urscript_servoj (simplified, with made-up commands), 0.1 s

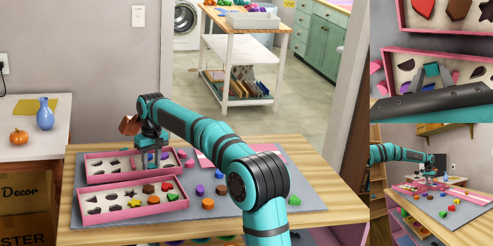R joints -27 20 78 0 81 -5, 769 366 41, 0 0 -100, -53 85 0, 38. Base. Camera -559 338 852, 90 -5 -44, -4 -100 4
servoj([-0.4786, 0.3469, 1.3690, -0.0052, 1.4219, -0.0826])
rq_move(167)
set_base([0.000, 0.000, 0.0000])

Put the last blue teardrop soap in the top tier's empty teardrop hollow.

servoj([-0.4790, 0.3461, 1.3476, -0.0052, 1.4440, -0.0820])
rq_move(148)
set_base([0.000, 0.000, -0.0001])
